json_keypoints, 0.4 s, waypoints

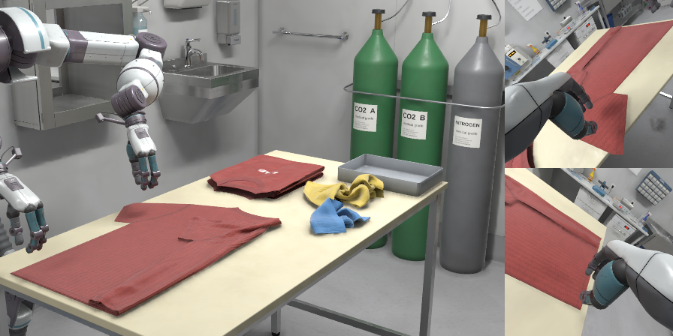R 606 -222 87, 0 0 -100, 100 0 0, 40, tips 21 28 153, 30 88 154, 6 88 154. L 517 265 94, 0 0 -100, -94 34 0, 32, tips 21 -32 153, 30 -84 154, 6 -85 154. Base. Camera 1993 -1206 764, -56 77 -29, 81 59 0
{"right": {"points": [605.6, -221.4, 207.3, 576.2, -221.7, 87.2, 635.8, -221.8, 87.4], "thumb": [21.1, 28.1, 152.9], "index": [29.9, 88.2, 154.5], "middle": [5.9, 87.9, 154.2]}, "left": {"points": [516.7, 264.6, 213.6, 492.6, 273.8, 93.6, 541.6, 256.0, 93.7], "thumb": [21.3, -31.8, 153.1], "index": [29.7, -83.8, 154.2], "middle": [5.8, -84.8, 154.2]}, "base": [0.0, 0.0, 0.000]}

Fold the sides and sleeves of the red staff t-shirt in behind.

{"right": {"points": [604.9, -221.9, 197.3, 575.5, -222.2, 77.2, 635.1, -222.3, 77.4], "thumb": [21.4, 28.4, 152.9], "index": [29.9, 87.9, 154.5], "middle": [6.0, 88.0, 154.2]}, "left": {"points": [503.2, 269.6, 200.5, 484.3, 288.6, 80.6, 521.6, 251.4, 80.4], "thumb": [21.0, -31.6, 153.3], "index": [29.7, -84.3, 154.1], "middle": [5.8, -85.5, 154.3]}, "base": [0.0, 0.1, 0.000]}
